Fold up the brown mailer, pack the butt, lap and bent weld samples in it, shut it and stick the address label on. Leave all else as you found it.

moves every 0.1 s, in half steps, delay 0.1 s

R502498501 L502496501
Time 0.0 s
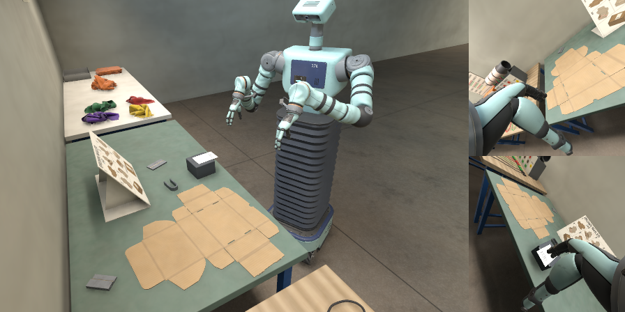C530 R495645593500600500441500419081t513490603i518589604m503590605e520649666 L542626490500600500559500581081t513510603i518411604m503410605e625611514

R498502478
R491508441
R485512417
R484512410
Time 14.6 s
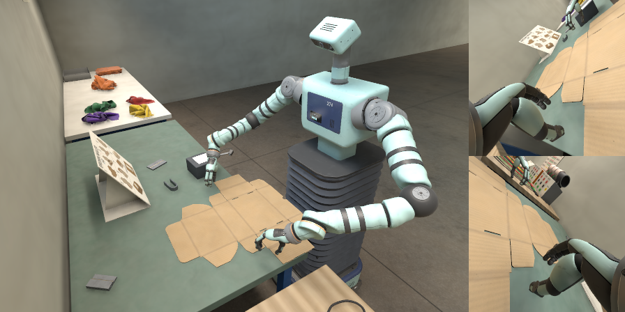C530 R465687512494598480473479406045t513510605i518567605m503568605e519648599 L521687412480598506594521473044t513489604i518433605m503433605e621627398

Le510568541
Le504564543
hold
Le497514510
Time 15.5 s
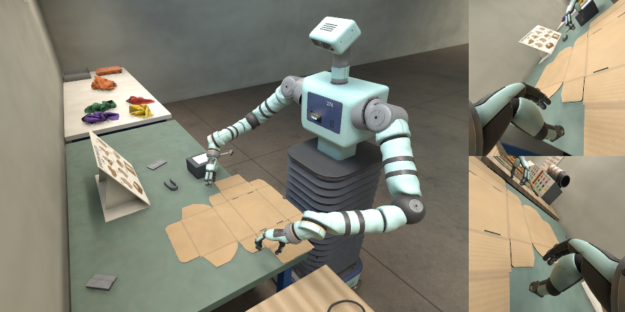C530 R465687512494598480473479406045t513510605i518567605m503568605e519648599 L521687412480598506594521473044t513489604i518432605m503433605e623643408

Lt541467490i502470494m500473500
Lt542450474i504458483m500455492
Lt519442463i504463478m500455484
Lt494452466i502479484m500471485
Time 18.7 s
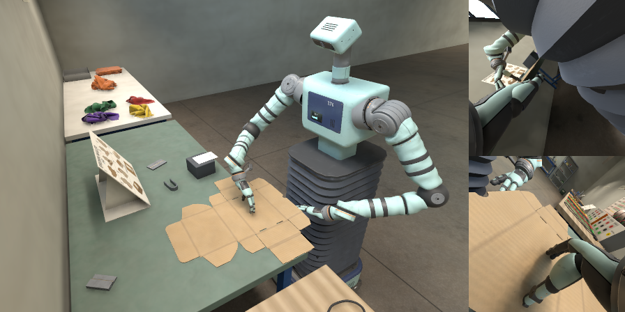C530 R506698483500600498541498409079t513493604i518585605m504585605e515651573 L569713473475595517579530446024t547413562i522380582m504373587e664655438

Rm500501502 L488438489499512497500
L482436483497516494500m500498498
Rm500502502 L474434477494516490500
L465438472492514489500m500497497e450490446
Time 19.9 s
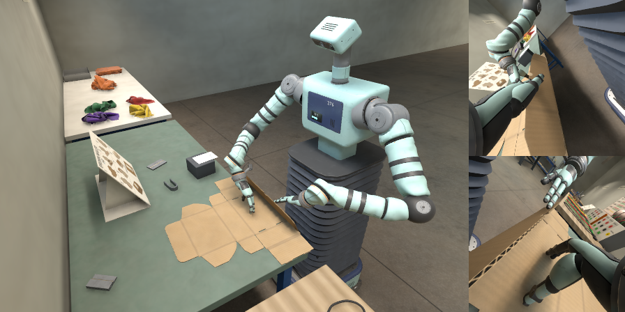C530 R506698483500600498541498409078t513495605i518583606m503587605e515651573 L549690455497600502571504430025t547413562i522380582m509371585e635648413

Rt500508502 L483520482m492497496
Rt500507501 L492524489m492498497
Rt500506501i500501500 L498522495m491499498
Rt500505501m501498501 L499518497m491500499
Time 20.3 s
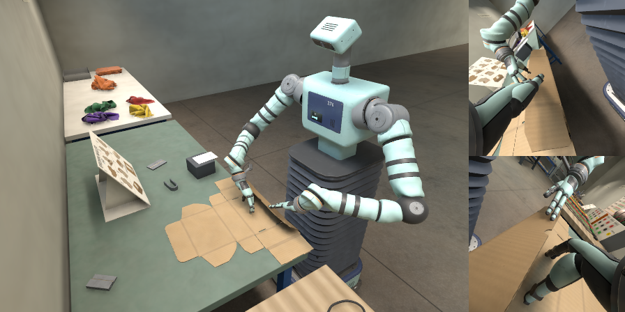C530 R506698482500600499541499409075t512496605i518581607m503586605e515651572 L546694452499600501572501430027t547413562i522380582m507367580e630649414

L499514497m490502501
Rt501504501 L496510498m490504503
Rt501503501i500501500 Lm490505504
Lm489506505
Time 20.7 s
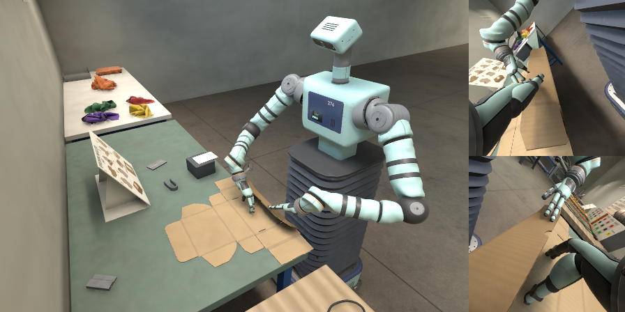C530 R506698483500600499541499409076t512496605i517582606m502587605e515651572 L546695452497600501572503430028t547413562i522380582m506365577e631649414

hold
Lm490508507
Rt500504501i500499500 Lm490510510
Lm490510511
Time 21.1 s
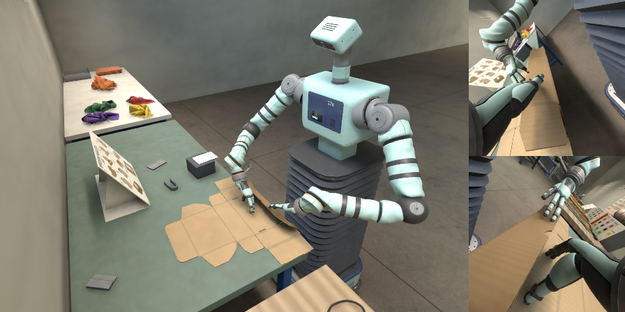C530 R506698483500600499541499409076t512496605i517583606m503587604e515651572 L546696452497600501571503430028t547413562i522380582m505365575e631650415

Rt500505501 Lm489510512
Lm489511513
Lm489511514
Lm490512514
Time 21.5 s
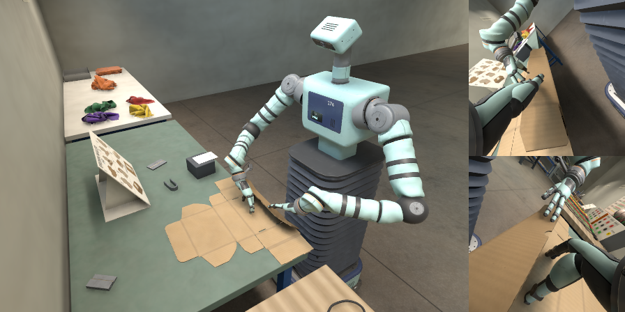C530 R506698483500600499541499409075t512497605i517581607m502587605e515651572 L546695452497600501571503430028t547413562i522380582m504366576e631650415

Lm490513514
Lm490513515
Lm490514515
Lm490514516
hold
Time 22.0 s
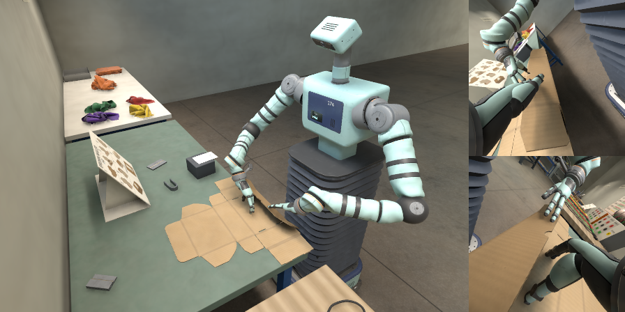C530 R506698483500600499541499409075t512497605i517581607m502587605e515651572 L546695453497600502571503430027t547413562i522380582m504366579e631650415

Lm490515515
Lm490516516
Lm490516516
Lm490517517
Lm490518517
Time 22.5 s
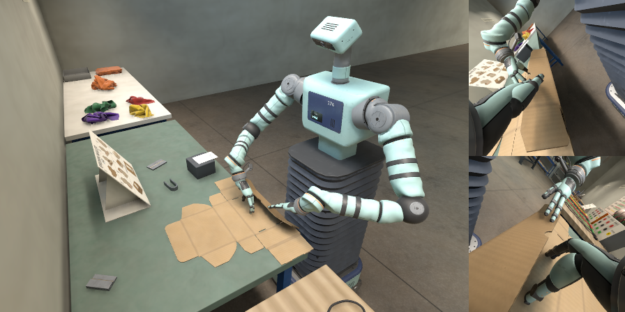C530 R506698483500600499541499409075t512497605i517581607m502587605e515651572 L545695453496600502571504430027t547413562i522380582m504367581e631650415

Lm490520518
Lm491521519
Lm491522519
Lm491521519
Rm501497501 Lm491522519
hold
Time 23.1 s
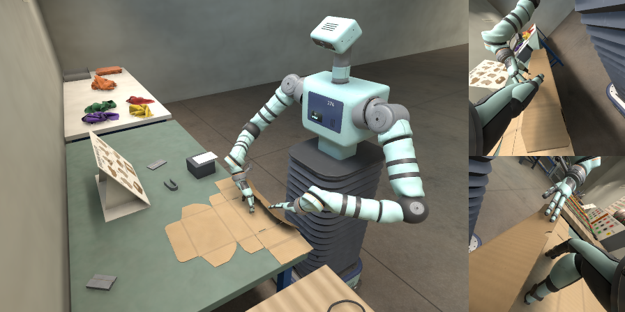C530 R506698483500600499541499409075t512497605i517581607m502587605e515651572 L545695453496600502571504430026t547413562i522380582m503369583e631650415

Lm491523519
hold
Lm491524519
hold
hold
Lm492524519
Lm492525519
hold
hold
Lm492525519
Lm492526519
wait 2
Lm492526519
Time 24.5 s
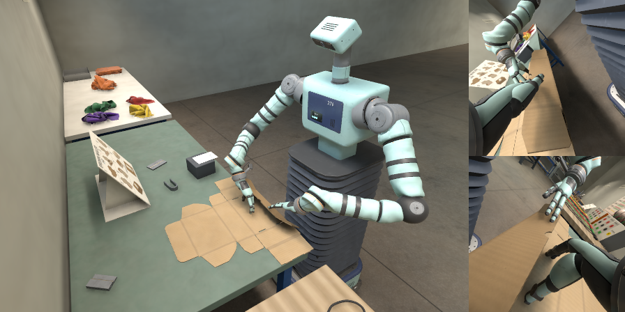C530 R506698483500600499541499409075t512497605i517582606m502587605e515651572 L545694453496600503571505430025t547413562i522380582m503371585e631650415

hold
Lm492526519
hold
hold
hold
Lm492527520
hold
hold
hold
hold
hold
hold
hold
Lm493528520
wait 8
L503508490m493529520
L503498490
L506486497496496491500
L519478508498496495500m492523515
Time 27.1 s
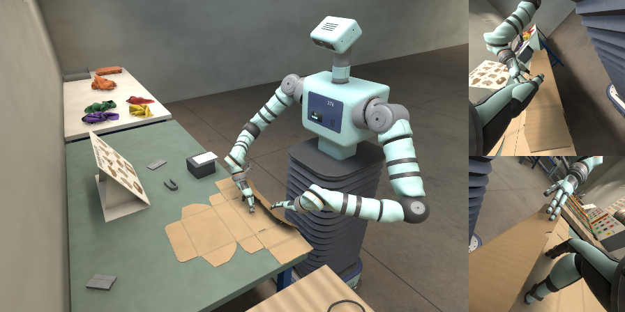C530 R506698483500600499541499409075t512497605i517582606m502587605e515651572 L546692453496600502571504430019t547413562i522380582m503382596e632648413

L532480521503496499500m493520511
L541490533509496505500m495506503
L546500538510498507500m498497499e558512527
Rt500504501 L544510537509498509500m497493496
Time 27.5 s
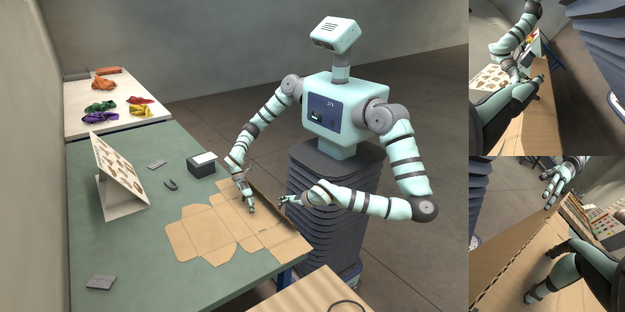C530 R506698482500600499541499409075t513496605i518582606m503587604e515651572 L553689458493600507572510431012t547413562i522380582m497398605e638648414

L534512530507498508500m501490495
L518508517504500505500t499499500m505484489
L507502508m506484488
Lm506487489
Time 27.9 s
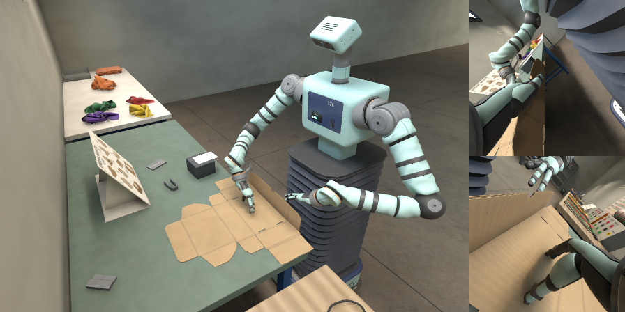C530 R506698482500600499541499409075t512496605i517582607m503587604e515651572 L559692463488599511571516432020t547413562i522380582m500380594e648650420

Lm504493493
Lm502495495
hold
Lt501501500
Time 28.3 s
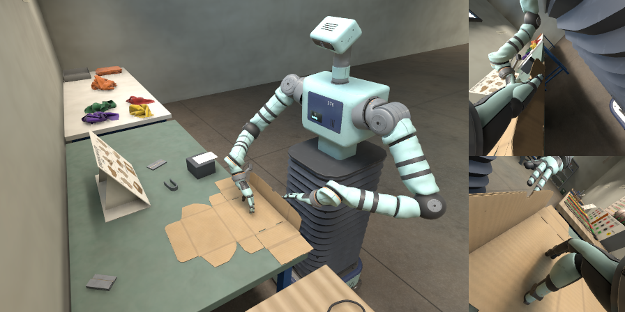C530 R506698482500600499541499409075t513496605i517582607m503587604e515651572 L559692464488599511571516432024t546412562i522380582m503371586e648650420

hold
L500500500
Lm500500499
L500498500
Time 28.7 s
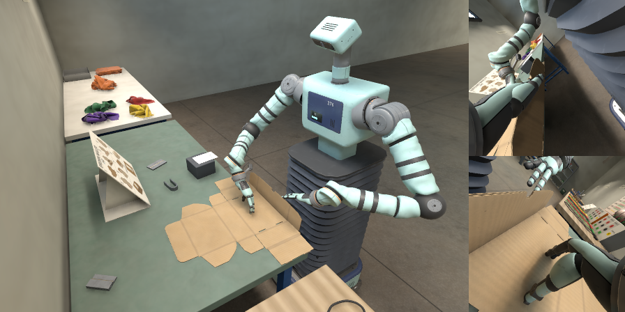C530 R506698482500600499541499409075t513496605i517582607m503587604e515651572 L559692463488599511571516432025t547413562i522380582m503371586e648650420

Lm501500500
L500498500
L501498498m500500501
L513494480491504491500
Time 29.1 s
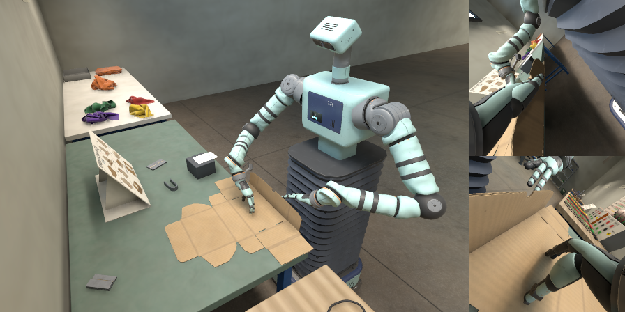C530 R506698482500600499541499409075t513496605i517582607m503587604e515651572 L559692463488599511571516432025t547413562i522380582m504371585e648650420

L529488459481510481500
L536486449477512479500
L535488446476510478500
L532490449477510479500e488460464
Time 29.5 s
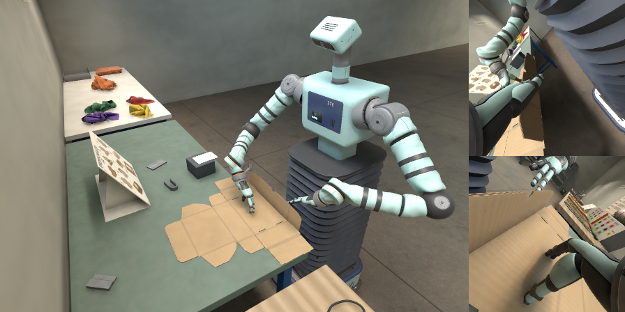C530 R506698482500600499541499409075t513496605i517582607m503587604e515651572 L565690454501600497567498426025t547413562i522380582m504371586e647643412

L528496452479510480500e487468473
L522506455481510481500
L514514457484508483500
L498512456490504490500
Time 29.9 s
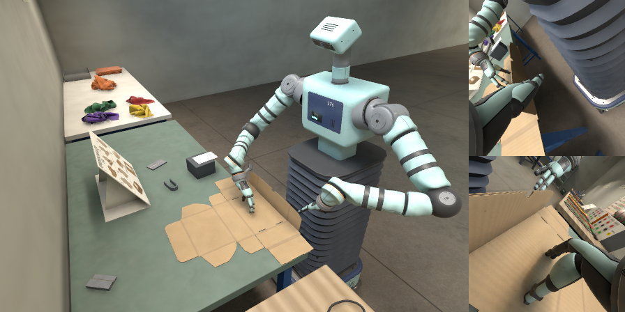C530 R506698482500600499541499409075t513496605i517582607m503587604e515651572 L571691442514597481560477424025t547413562i522380582m504371586e644635406

L483502455
L468498454498508499500
L453498457500516500500
L439498465500522500500m500503502
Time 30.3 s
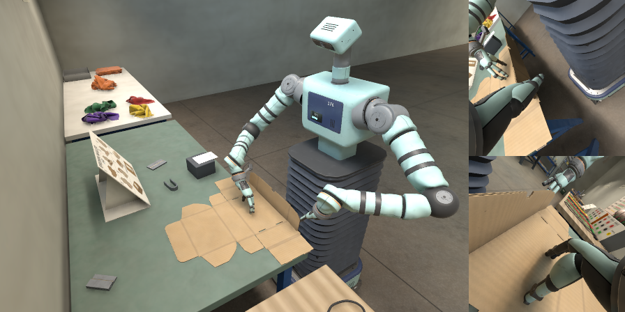C530 R506698482500600499541499409075t513496605i517582607m503587604e515651572 L566692432516596478555472421025t547413562i522380582m504371586e640633403

L431496477500524500500
L429496489499524502500m497500500
L431498502497524501500m497498497e426518511
L437498516497524501500m497497497
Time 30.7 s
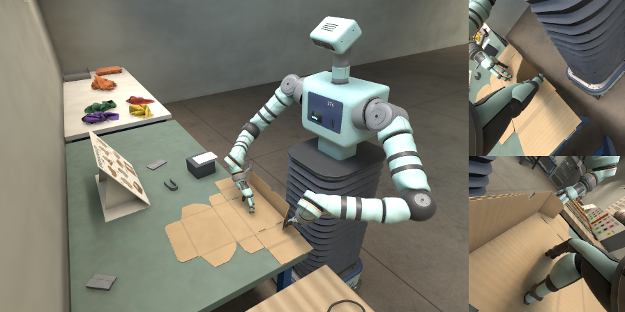C530 R506698482500600499541499409075t513496605i517582607m503586604e515651573 L551692428512596475539473412024t547413562i522380582m505373588e624635402

L442500528499524502500m497497496
L453504534500522500500
L462506537500520500500
L472506540499520502500
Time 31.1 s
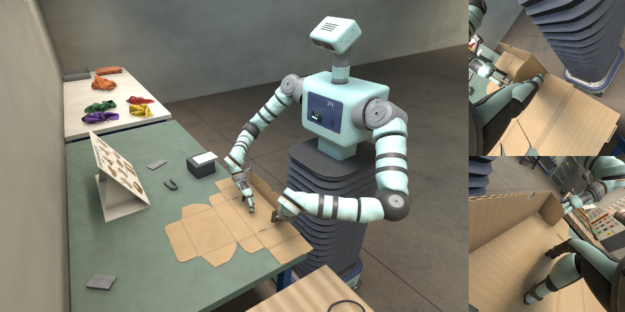C530 R506698482500600499541499409075t513496605i517582607m503587604e515651573 L539693434507596473522472407025t547413562i522380582m503371585e609638406

L482506538499518502500m500499499
L490504536500516500500
L495502531502514501500
L502502526502510501500m501500501
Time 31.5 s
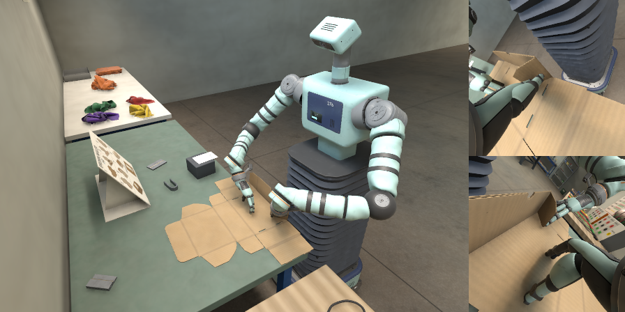C530 R506698482500600499541499409075t513496605i517582607m503587604e515651573 L535695442503596472510472404025t547413562i522381582m502370584e602640410

L505500521500506500500i501499499m501501501
L506500514
L506498510i501498498
L503498506
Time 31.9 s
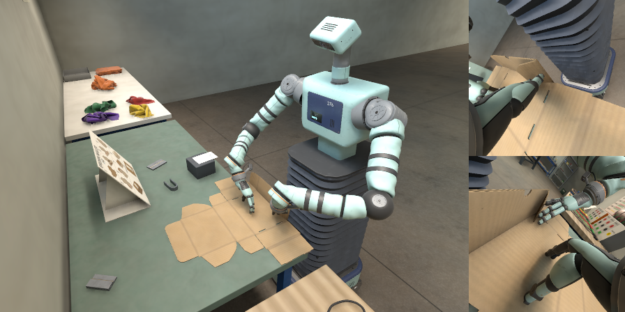C530 R506698482500600499541499409075t513496605i517582607m503587604e515651573 L536695445502596472506472404025t547413562i522380582m503371586e601641411

L502498501
L501494473500490500500
L498490444500480500500i501499499
L492490443502476501500i501499499
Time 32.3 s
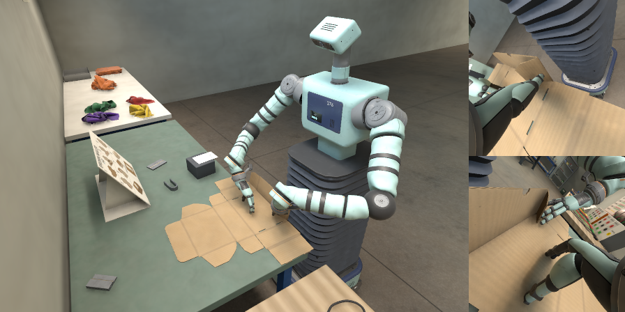C530 R506698482500600499541499409075t513496605i517582607m503587604e515651573 L536694440504596473513473405026t547413562i522378580m503371585e603639409

L484494458504478502500i501500500
L480496465505480503500i500501501
L482496466508480502500
L494496465508480502500e513504500
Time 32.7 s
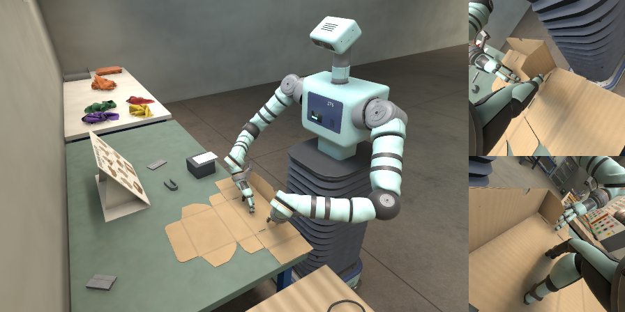C530 R506698482500600499541499409075t513496605i517582607m503587604e515651573 L533694432507597477527476407025t547413562i523379581m503371585e604638408

L510498464507482504500
L519500465509484505500
L518500466509484505500
L511498479505488503500
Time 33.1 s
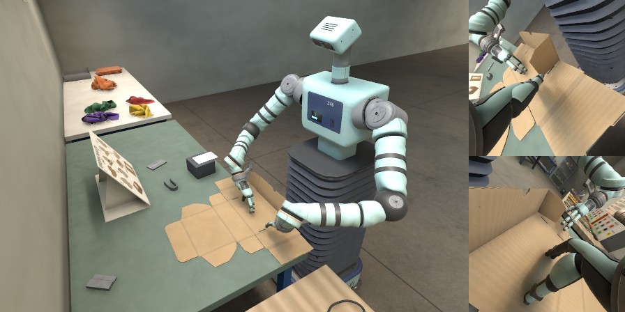C530 R506698482500600499541499409075t513496605i517582607m503587604e515651573 L534694424507599485540484410025t547413562i523379581m503371585e609639407

L505498491
hold
L500498500500500500500
hold
hold
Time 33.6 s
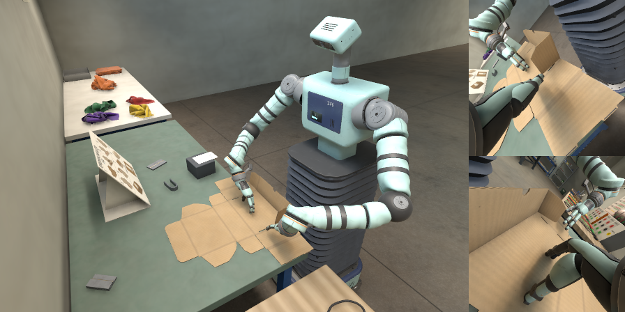C530 R506698482500600499541499409075t513496605i517582607m503587604e515651573 L535694422507599487544486411025t547413562i523379581m503371585e612639406

R510498507503508499500 L494500472510490507500
R521484511503516499500 L488502442521480516500
R530478512502522501500 L488504433525478518500
R536480513502526501500t501494499i500505499m500501500 L489508435523480517500
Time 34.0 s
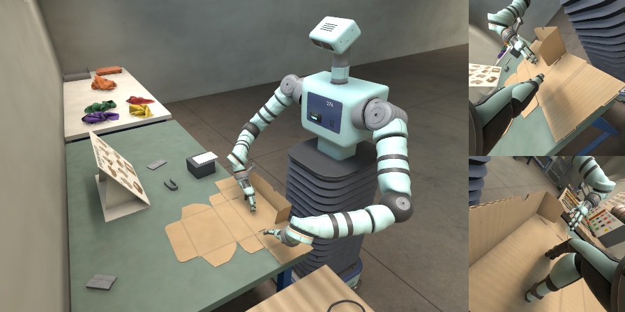C530 R510695484500600500531500405070t512500606i517580607m503584605e516652576 L533695412499600501555501416025t547413562i523379581m503371585e613640407

R540490514500528500500 L483516443523482517500
R537496515500528500500 L475528453522484518500
R530502512500522500500 L470540468518486517500
R522506510500514500500t500499500e529520509 L467546480515490515500
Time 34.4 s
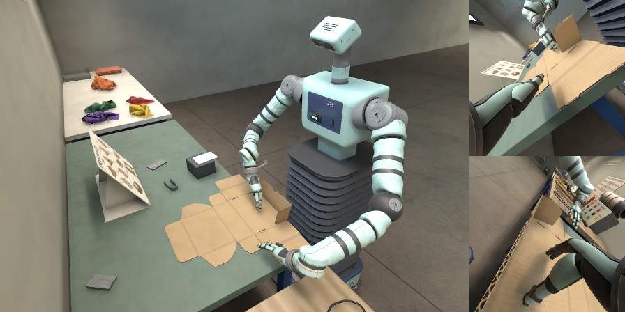C530 R517694486500600500513500401079t513494605i517585605m503585605e520655581 L528700403487598516562521425025t547413562i523379581m503371585e608642410

R518510509500510500500 L472542489511494513500
R516516508500506500500 L484522500505498507500
R516518508499504502500 L495504504
R512510507494502511500
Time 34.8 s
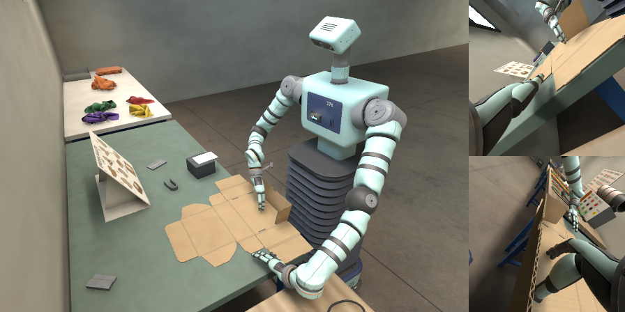C530 R520698488499600500506500400080t513493604i517585605m502586605e527659583 L523707401479595524563531429025t547413562i523379581m503371585e592640416

R509508505492500516500
R507506504491498518500
R504506505491498518500m502498500
R504506505491500518500
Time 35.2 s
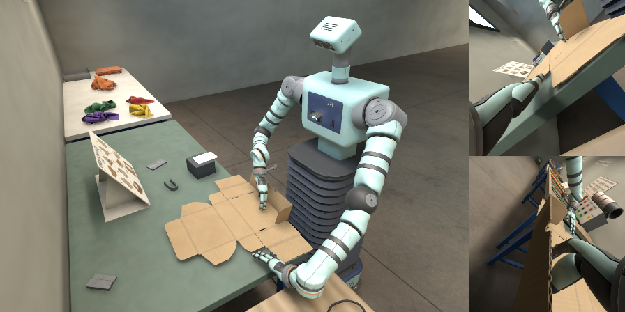C530 R522698488488599493506494400081t511493604i517586605m503586605e531661586 L523707401479595523563531429025t547413562i523379581m503371585e592640416

R503504504491500518500 L498498508
R503504504t502502501 L488498523
L479500534
Rt503502501m500500501 L478500536
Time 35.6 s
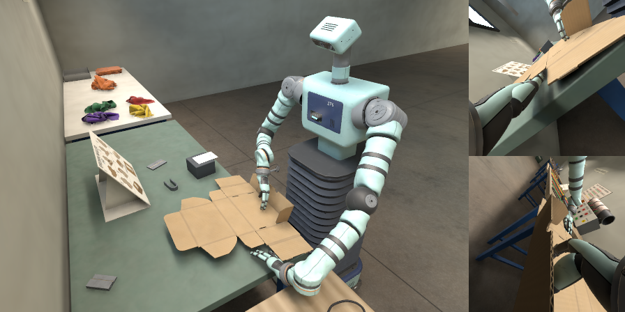C530 R522698488478597489507490401080t511492604i517586605m504585605e535663588 L521707404479595523563531429025t547413562i523379581m503371585e592641416

Ri501499500m499500501 L483498532
Rt503502501 L490496522
L496496512
Rt504502501i500501500m499500500
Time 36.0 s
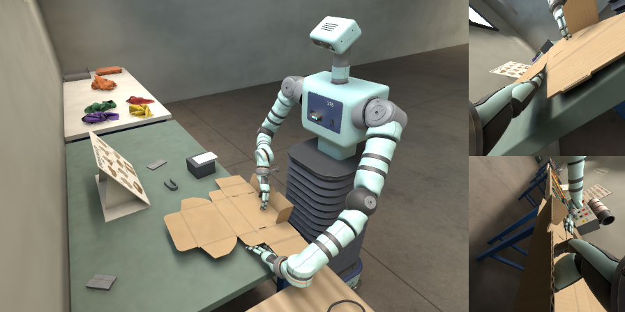C530 R522698488478597489507490401079t511493604i518585605m504585606e535663588 L518708409480595523563531429025t547413562i523379581m503371585e593644418

Li499500500
Rt504503501
hold
hold
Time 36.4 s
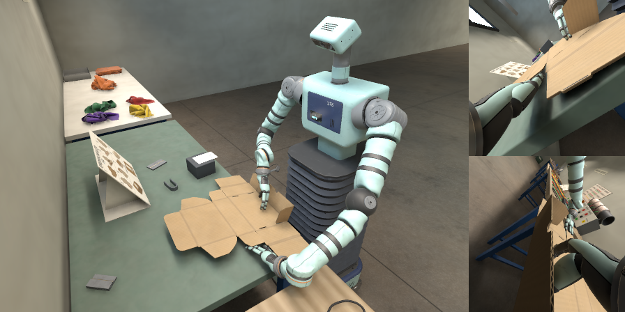C530 R522698488478597489507490401080t512493604i518586605m504585605e535663588 L517708409479595523563531429025t547413562i522379581m503371585e593644418

Rt505503501
Rm499500500 L502496501
hold
hold
R497504501507502488500t505504501 L501496503
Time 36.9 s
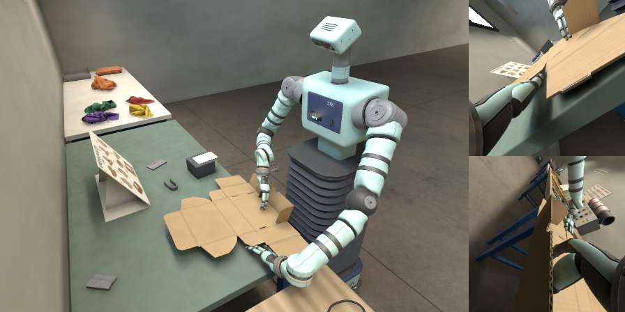C530 R522698488478597489507490401080t512493604i518586605m504585605e535663588 L518708409479595523563531429025t547413562i522379581m503371585e594644418

R494504499512502477500 L501494503
R494504499515500472500 L500488500499504497500i501500500m501501501
R494504499515500472500i500499500 L496480498497506496500
R496506500509500482500 L491466504492508494500m501500501
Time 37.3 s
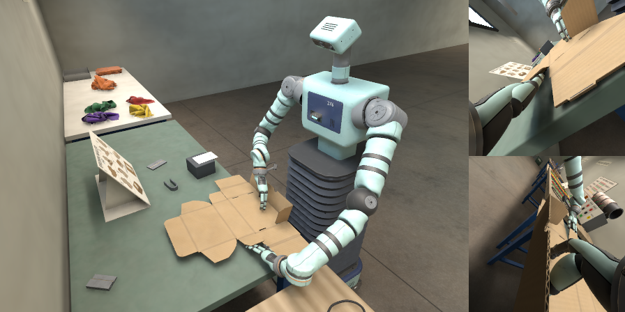C530 R522698488492600496506496400080t513494604i518586605m503586605e530661585 L518707410481595523562530428025t547413562i522379581m503372586e593644418

R499506502 L487452511489510492500
L485450519487510491500m500498499
L482454525485510490500
Rt501502500 L484468521490508493500
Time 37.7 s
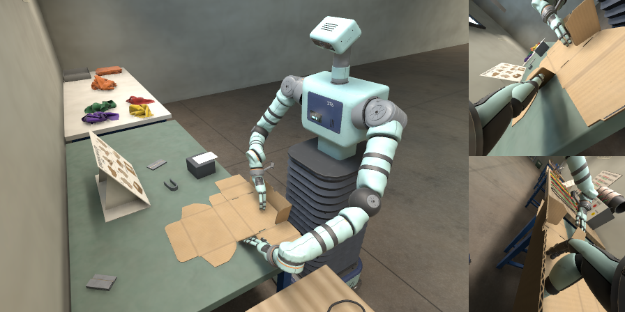C530 R521698488500600499506499400078t515494605i518585605m503585605e527659583 L515699411488598516559520422024t547413562i523379581m504373589e594641415

L494486511m500498497
Rt500501501 Lm500497496
Rm499500502 L502496501500500500500
Rt499501501
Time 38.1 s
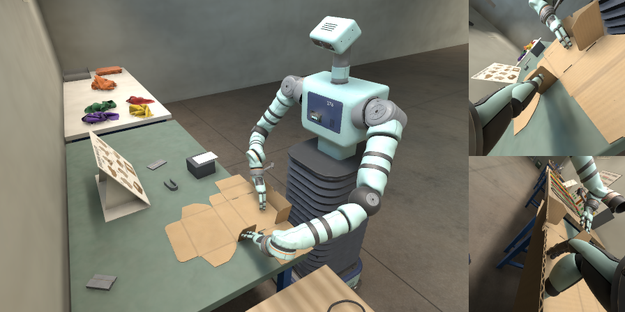C530 R521698488500600499506499400079t515494604i518585605m503586605e527659583 L513695414492599512557514419024t547413562i523379581m503374589e593640414

Lm501496495
R500498500500500500500m500500501 Lm501496494
Rt499501500 Lm501496494
Rt499500500 Lm501496494
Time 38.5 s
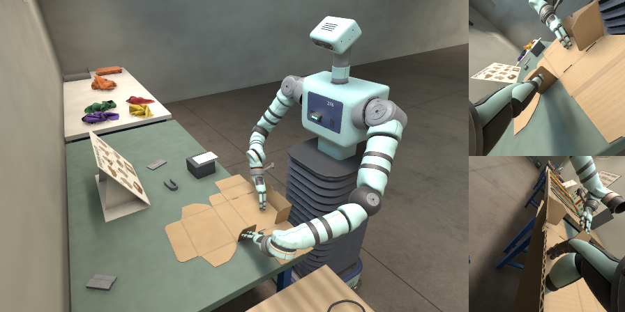C530 R521697488500600498506498400078t514495605i518585605m503585606e527659584 L513695414492599511557514419024t547413562i523379581m504373588e594640414

Lm500496493
Rt499500500 Lm500496493
R501502503m500500499 L498492508496502498500m500496493
R500506504504500500500t499500500 L487484520492506494500m500496493
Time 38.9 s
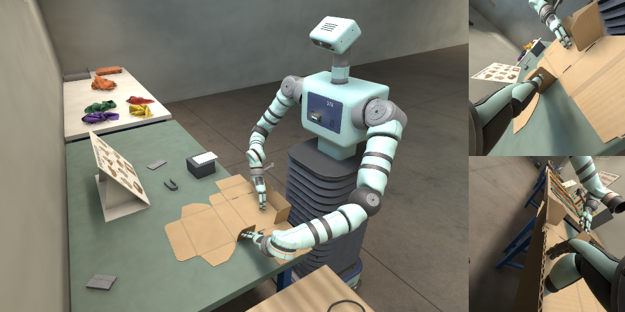C530 R521697487500600498506498400078t513494605i518585605m503585606e527659584 L513695414492599511557514419025t547413562i523379581m504372587e594640414

R499508506m501500499 L479478532489506492500m500497493
Rt499499500 L477482540485504490500m500496492
Rm501499501 L476494544487504491500m500496491
L477510542493502496500m500498495
